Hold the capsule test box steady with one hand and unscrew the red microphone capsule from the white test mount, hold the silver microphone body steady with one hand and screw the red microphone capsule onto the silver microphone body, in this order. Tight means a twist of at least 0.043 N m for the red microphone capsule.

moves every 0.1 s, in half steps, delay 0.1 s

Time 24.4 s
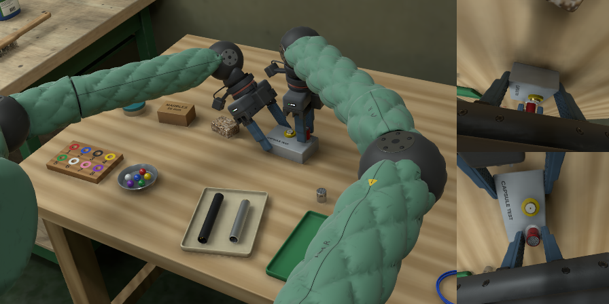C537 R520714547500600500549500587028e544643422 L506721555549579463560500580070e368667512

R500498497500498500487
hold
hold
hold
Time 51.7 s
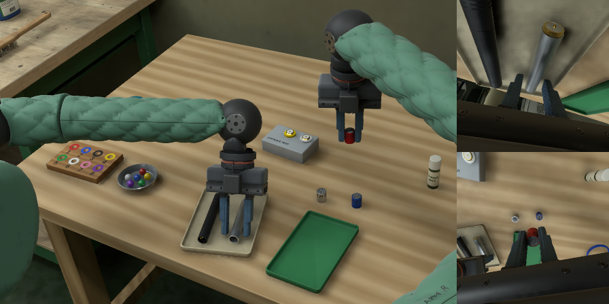C537 R538687504500600500598500480019e582633385 L480722481489587452597499476032e360666512

L500496497500500500467
hold
hold
hold
hold
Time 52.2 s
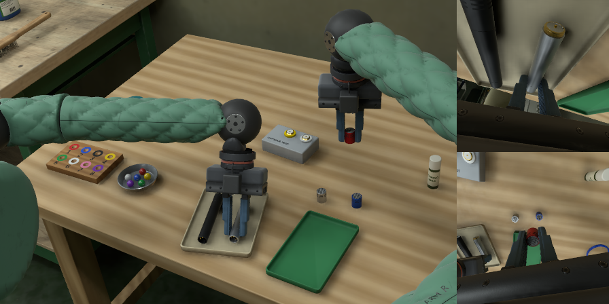C537 R538687504500600500598500480019e582633385 L480722481489587452597499476019e360666512

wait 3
R495494497500498500500 L500478497
R488492495500496500500 L502456499e513484503
R484490493500494500500 L503440500509500498500e511470504
R481488493500494500500 L507438502517500496500e514466504
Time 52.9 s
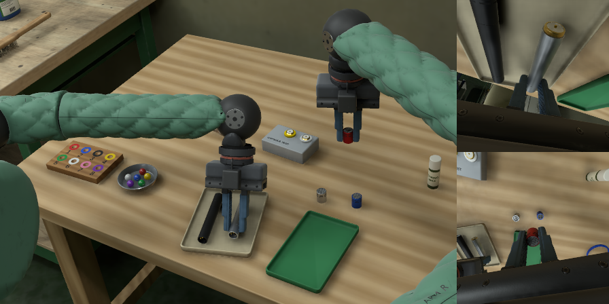C537 R537687504500600500598500482019e582633385 L480718481489587451597499476019e360663512

R478486492500492500500 L512458505525502492500
R475484492500490500500 L516482510531502490500
R472484492500490500500 L515496511534502490500
R470484492500488500500e489498515 L515496511536502490500
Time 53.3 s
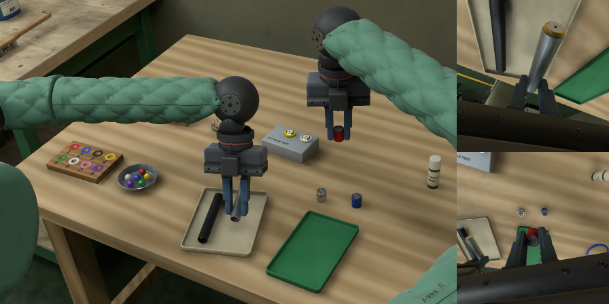C537 R532684503500600500599500488019e581632386 L483710483493594467597498475019e361656512

R465482490500488500500e487496516 L516496510536502490500
R463480490501488502500e489500515 L516496510535500489500
R463480490501486502500e487502519 L515494511535500489500
R463480490498484501500 L515494511535502489500
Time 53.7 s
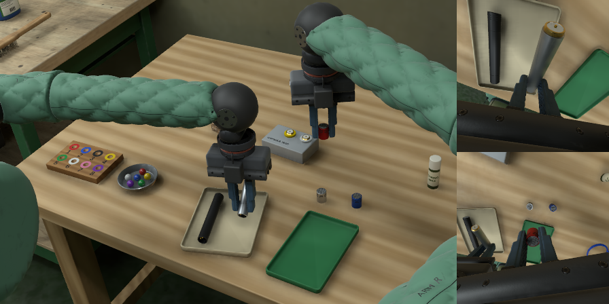C537 R525681502500600500600500497019e580629387 L486710486500600493596498474019e362652513

R461480488500486500500 L515494511536502490500
R461480491500486500500 L516494513536502490500
R464480491500486500500 L516492510536502490500
R465480490500486500500 L516492510534502490500e520492502
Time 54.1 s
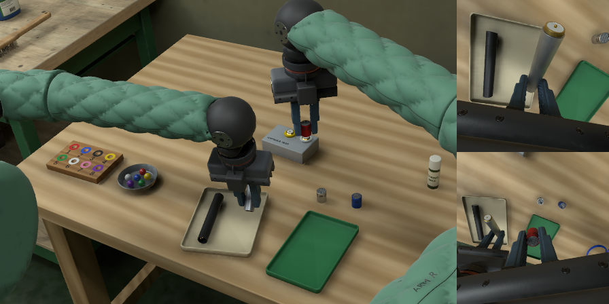C537 R516677500500600500600500508019e578628389 L489709489508598520596498472019e364649513

R467482489500488500500 L516490510535502489500e521490500
R468482490500490500500 L515490508535502489500
R471486490500490500500e484502518 L516492510536502490500
R474480493501490502500e487494516 L516488510536502490500
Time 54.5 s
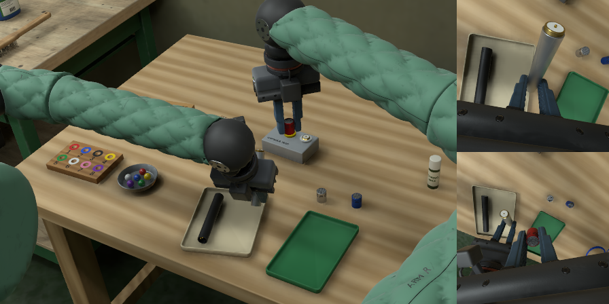C537 R509675498500600500598500517019e576627391 L492708492516588544595498470019e367647513

R475486492501490502500 L515490508535502489500
R479490491500492500500 L515488508534502490500
R481488493500492500500 L515488508534500490500
R482488494500492500500 L514488507532500491500
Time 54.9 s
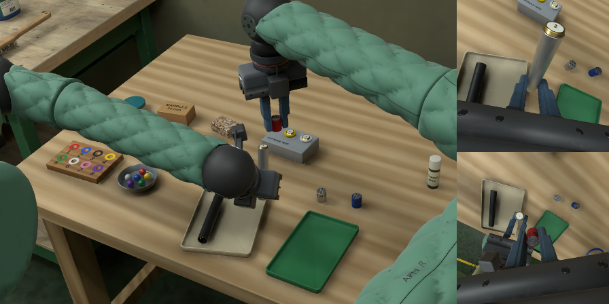C537 R504672497500600500597500525019e574624393 L496706495523572565595499468019e372646513

R485490494500494500500 L511488504528502492500
R486492496500496500500 L510490502523502494500
R488492495500496500500 L507492502519502495500
R491492495500496500500 L506494500515500496500
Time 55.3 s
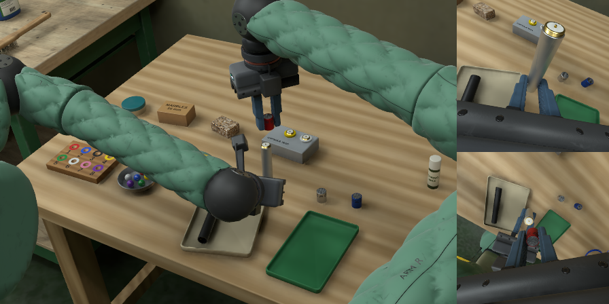C537 R500670497500600500596500529019e573624394 L498705497528556578594500467019e377646513

hold
hold
hold
hold
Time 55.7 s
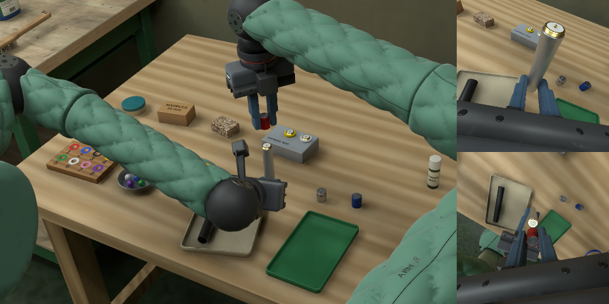C537 R499669497500600500595500531019e572623394 L499704497529550582594500467019e378646513

hold
hold
hold
L500498500
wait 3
R500512497
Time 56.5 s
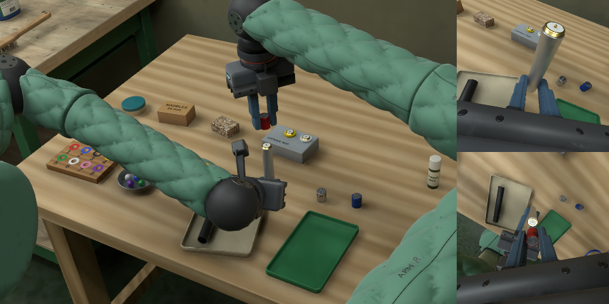C537 R499669497500600500595500531019e572623394 L499704497529550582594500467019e378646513

R500528497
R499534498e498526510
R499528498e498520507
R500522497e498520507
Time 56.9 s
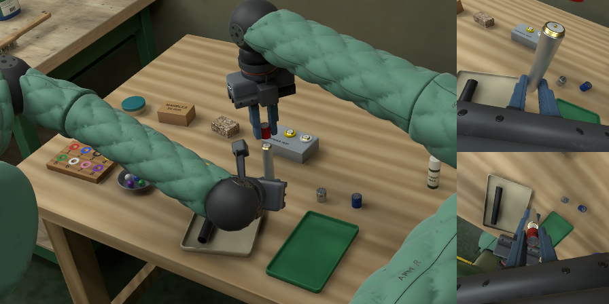C537 R499676497500600500595500531019e573626395 L499704497529550582594500467019e378646513

R500516497e498520507
R500510497e498518507
R500508497e496514508
R500506497
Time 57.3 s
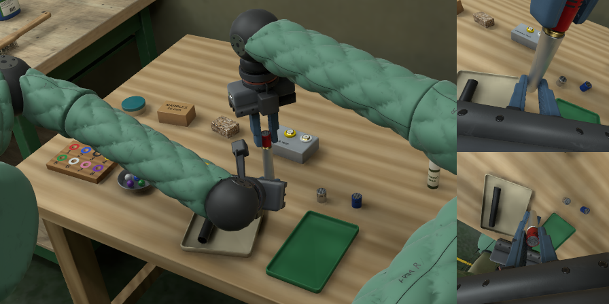C537 R499680497500600500595500531019e573628395 L499704497529550582594500467019e378646513

R500504497500506500500
R500500497500546500500
R500500497500588500500e495498504
R499500496500606500500
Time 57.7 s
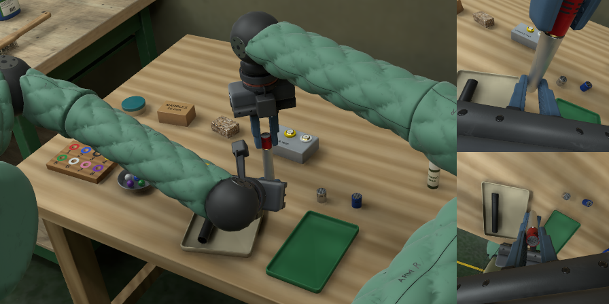C537 R499681497500600500600500507019e573628395 L499705497529550582594500467019e378646513

R499500496500608500500e494494505
R497500497500612500500
R497500497500612500500e494492505
R499500496500612500500 L502494496
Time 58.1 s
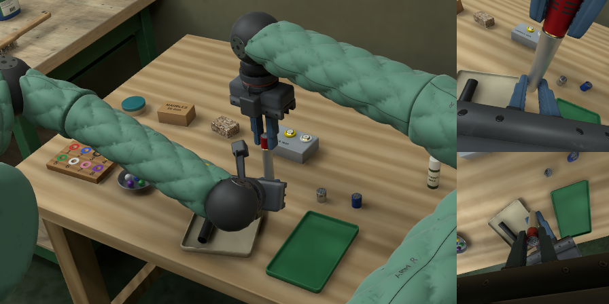C537 R499681497500600500573500432019e573625394 L499705497529550582594500467019e378646513

R500500494500610500500e494492505
R500502494501610502500e494488502
R500500497501612502500
R500500497500610500500e491492508
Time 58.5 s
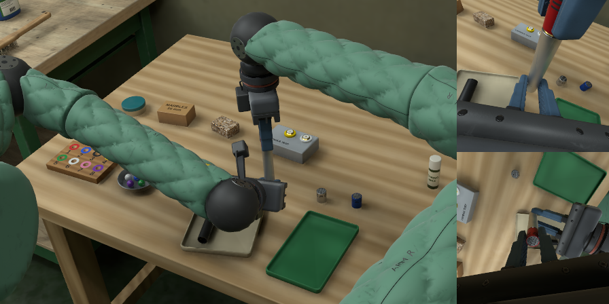C537 R499681497500600500498500400019e572620394 L499705497529550582594500467019e378646513

R500500497500610500500
R499500498500608500500e490486506
R499502498500608500500
R499498498500610500500e490484506
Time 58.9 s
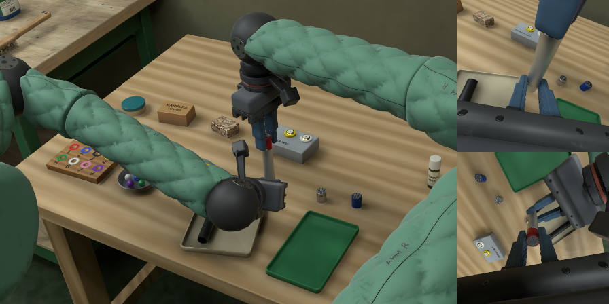C537 R499681497500600499425500434019e571615393 L499705497529550581594500467019e378646513

R500498497501610502500
R499498496503610500500e488482505
R499498496500610500500
R499496498500608500500e485480507
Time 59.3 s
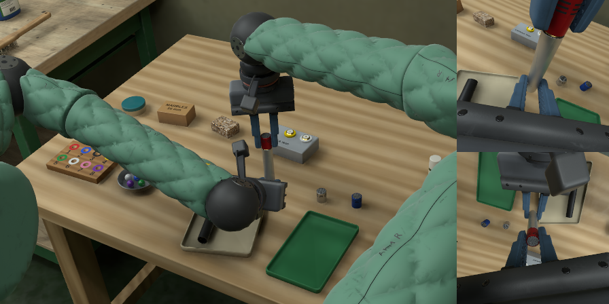C537 R499681497500600500401500512019e569609393 L499705497529550582594500467019e378646513

R499496498501608502500
R500496497500612500500e484476506
R500496497501610502500
R500494497503610500500e481474505
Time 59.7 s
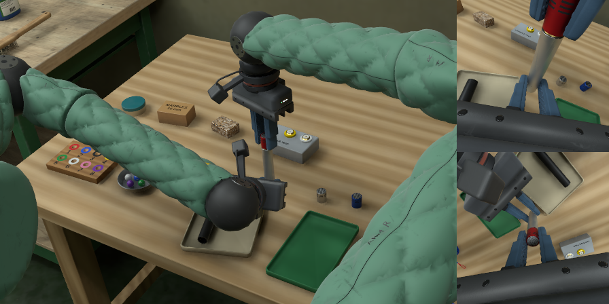C537 R499681497500600499434501575019e566601392 L499704497529550581594500467019e378646513

R500494497500608500500
R500492497500608500500e475472508
R499494498501602502500e474470506
R500492497502564499500
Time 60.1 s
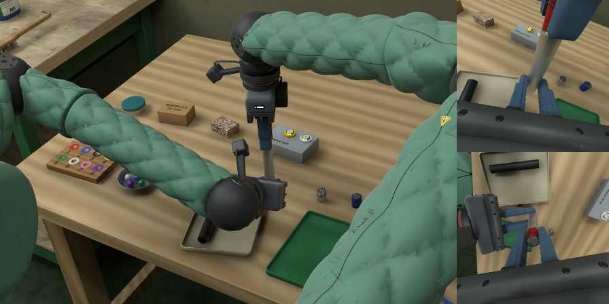C537 R499680497500600499521501598019e562593391 L499704497529550582594500467019e378646513

hold
hold
R502496499501500502500
hold
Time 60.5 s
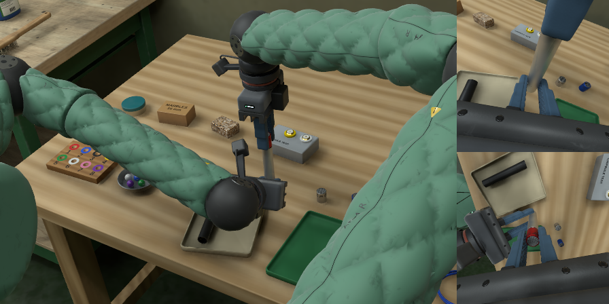C537 R499680497500600500538500593019e560589391 L499704497529550582594500467019e378646513

R500494497500500500510
R500494497500500500509
R500494497
hold
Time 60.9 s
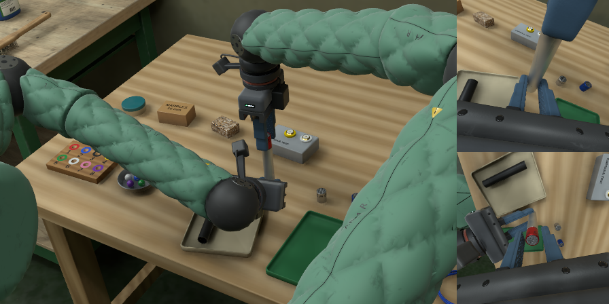C537 R499680497500600500538500592029e560589391 L499704497529550582594500467019e378646513

R500498497500492500500
R500498497500454500500
R500498497500412500500e519548513
R502498496500394500500
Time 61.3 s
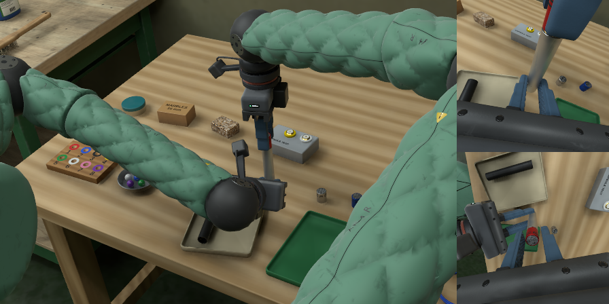C537 R499680497500600499515501599028e561592391 L499704497529550582594500467019e378646513

R499498496500390500500e519552513
R497498497500388500500
R499496498500388500500e513548513
R500498497500390500500
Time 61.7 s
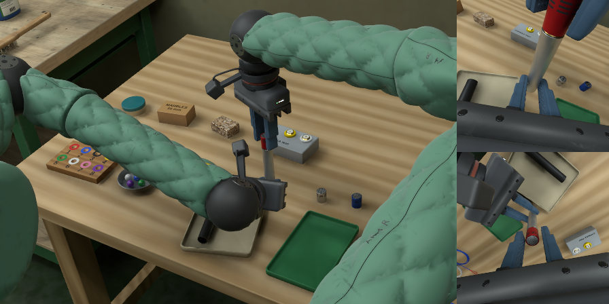C537 R499680497500600499437500577028e566600392 L499704497529550582594500467019e378646513

R502498496500390500500e512546511
R500500497500390500500e509542511
R500498497500390500500
R499498496500390500500e507542512
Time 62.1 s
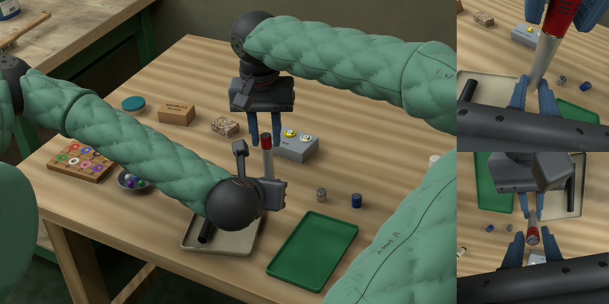C537 R499680497500600500400500505028e568607392 L499704497529550582594500467019e378646513

R500496497500392500500
R500498497500388500500e505540512
R500498497500388500500e502536512
R500498497500392500500
